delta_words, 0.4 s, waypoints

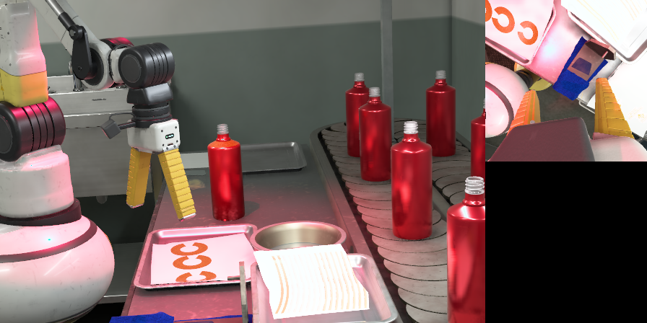R -173 430 1353, 0 100 0, 71 0 -70, 111. Camera 647, -2 25 97, 100 7 0

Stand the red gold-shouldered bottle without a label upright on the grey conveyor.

R down 40
